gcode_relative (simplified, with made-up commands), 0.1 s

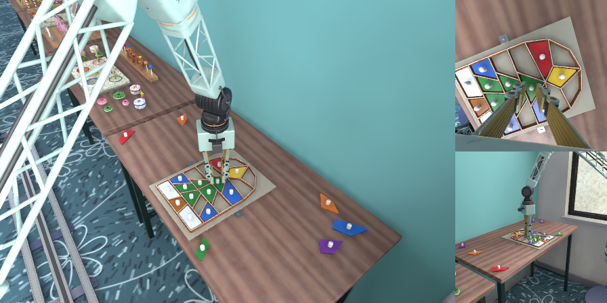R 720 290 46, 1 0 -100, 87 -49 1, 30. Base. Camera 277 -363 863, 45 60 -66, 80 -60 0

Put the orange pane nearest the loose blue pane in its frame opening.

G91 G1 X3.3 Y-3.4 Z7.1 A0.0 B0.0 C0.0 S29.5
